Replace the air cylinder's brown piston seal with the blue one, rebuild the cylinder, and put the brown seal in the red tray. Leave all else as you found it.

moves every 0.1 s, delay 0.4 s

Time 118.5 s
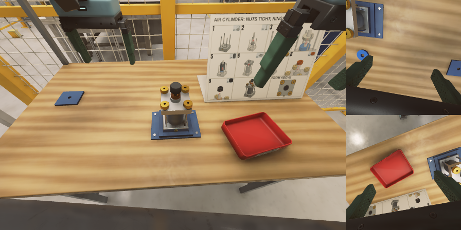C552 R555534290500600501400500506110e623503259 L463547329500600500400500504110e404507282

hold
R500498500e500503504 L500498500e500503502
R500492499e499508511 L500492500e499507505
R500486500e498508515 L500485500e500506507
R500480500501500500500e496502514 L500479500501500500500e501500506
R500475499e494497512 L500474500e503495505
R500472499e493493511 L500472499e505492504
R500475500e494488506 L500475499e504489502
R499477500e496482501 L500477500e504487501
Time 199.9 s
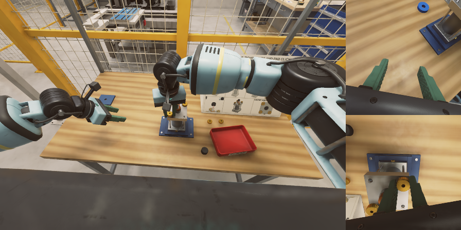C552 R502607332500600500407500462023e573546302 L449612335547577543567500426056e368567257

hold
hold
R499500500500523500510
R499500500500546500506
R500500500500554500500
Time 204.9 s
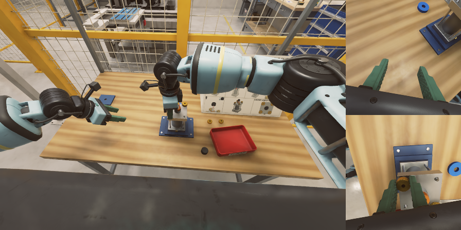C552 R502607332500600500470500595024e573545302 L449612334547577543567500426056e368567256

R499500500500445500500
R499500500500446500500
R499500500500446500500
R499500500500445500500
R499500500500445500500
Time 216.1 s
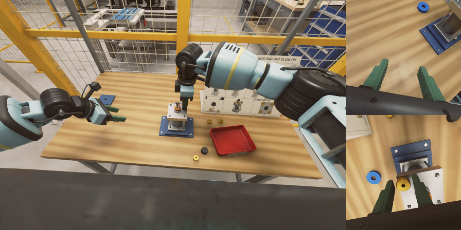C552 R519608347500600501495501400034e582551301 L449612335547577543567500426056e368567257

hold
R500500500500496500500
R500500500500477500500
R500500500500456500500
R500500500500447500500
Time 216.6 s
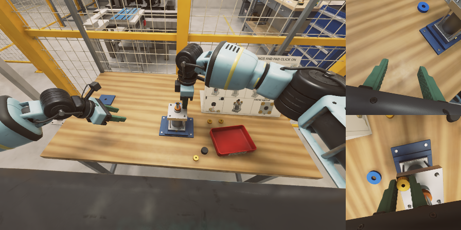C552 R519608347500600501495501400023e582551301 L449612335547577543567500426056e368567257

R499500500500445500500
R499500500500445500500
R499500500500445500500
R499500500500445500500
R499500500500446500500
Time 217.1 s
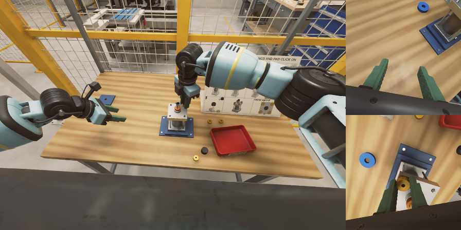C552 R519608347500600500566501425023e582551302 L449612335547577543567500426056e368567257

R499500500500446500500
R499500500500445500500
R499500500500445500500
R499500500500445500500
R499500500500445500500
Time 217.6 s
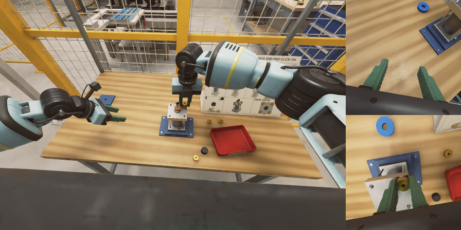C552 R519608347500600500598500518023e581550302 L449612335547577543567500426056e368567257

R499500500500445500500
R499500500500445500500
R499500500500445500500
R498500500500445500500
R498500500500445500500
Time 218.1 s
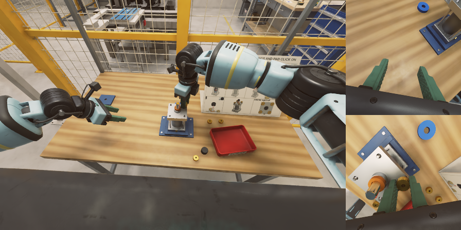C552 R519608347500600500533500594023e581550302 L449612335547577543567500426056e368567257

R499500500500445500500
R499500500500445500500
R499500499500445500500
R499500499500445500500
R499500499500445500500
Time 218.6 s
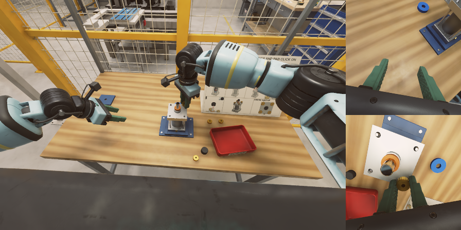C552 R519608347500600501435499576023e581550302 L449612335547577543567500426056e368567257

R499500499500446500500
R499500499500446500500
R499500499500449500500
R499500499500468500500
R499500499500489500500
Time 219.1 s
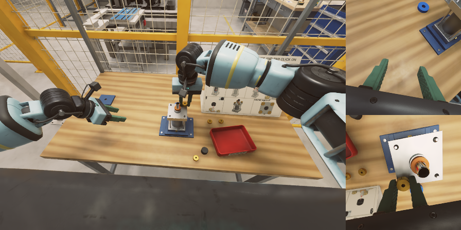C552 R519608347500600501402500481023e582549301 L449612335547577543567500426056e368567257

hold
hold
R500500499500523500510
R500500499500547500506e500497501
R500500500500555500500
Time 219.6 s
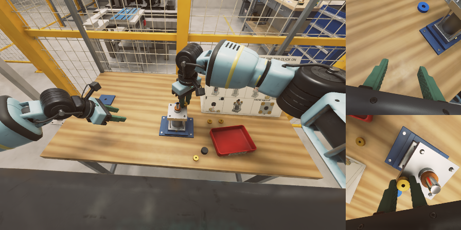C552 R519608347500600501422500437023e582549301 L449612335547577543567500426056e368567257

R500500500500555500500
R500500500500555500500
R500500500500555500500
R500500501500555500500
R500500500500555500500
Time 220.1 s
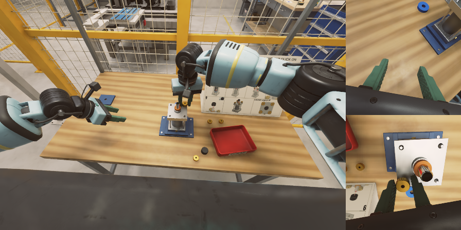C552 R519607346500600501400500508029e582548301 L449612335547577543567500426056e368567257

R500500500500554500500
R500500500500554500500
R500500500500555500500
R500500500500555500500
R500500500500554500500
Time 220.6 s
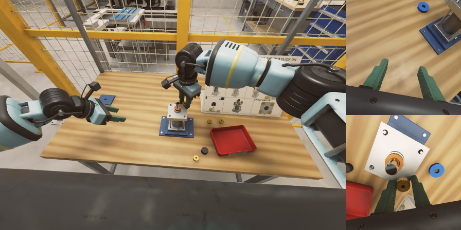C552 R519607347500600501457500590029e581549301 L449612335547577543567500426056e368567257

R500500499500554500500
R500500499500555500500
R500500500500555500500
R500500501500555500500
R500500500500555500500e500498500
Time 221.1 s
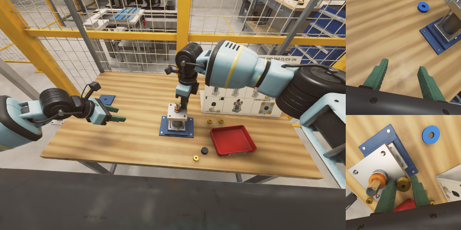C552 R519607346500600500557500582029e581550301 L449612335547577543567500426056e368567257

R500500500500554500500
R500500500500554500500
R500501500500555500500
R500500500500555500500
R500500500500555500500
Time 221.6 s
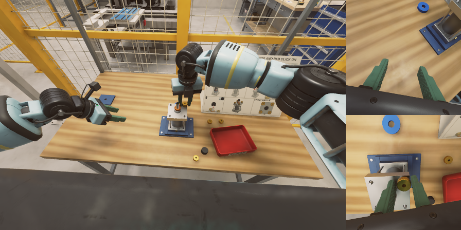C552 R518607347499600500600501492029e582550301 L449612335547577543567500426056e368567257

R500500500500554500500
R500500500500554500500
R500500500500551500487
R500500500499531500500
R500500500499505500500
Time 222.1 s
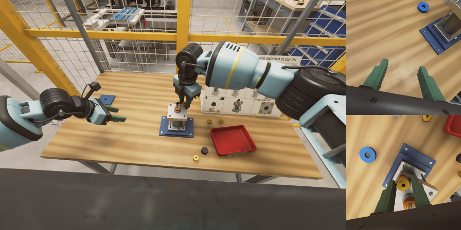C552 R518607347499600501543501410029e582551301 L449612335547577543567500426056e368567257

R500500500500477500500
R500500500500455500500
R500500500500447500490
R500500500500446500500
R500500501500445500500
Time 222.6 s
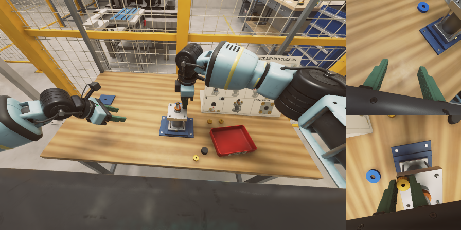C552 R519607347500600501512501401024e582551301 L449612335547577543567500426056e368567257

R500500501500445500500
R500500501500445500500
R499500501500445500500
R499500501500445500500
R499500501500445500500
